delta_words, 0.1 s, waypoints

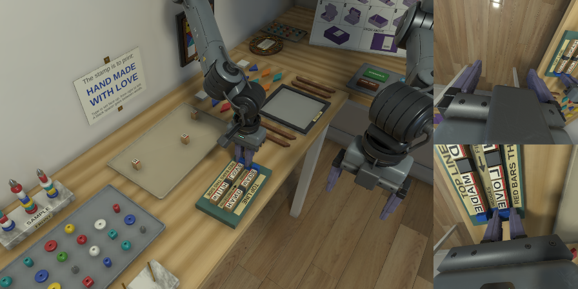R 74 684 617, 0 100 0, -84 0 54, 19. L 266 509 361, 0 100 0, -80 0 60, 94. Base. Camera 725, 0 71 70, 100 1 0

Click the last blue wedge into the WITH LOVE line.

R up 1 near 1 cw 1 open 11 L left 1 near 1 B499500500
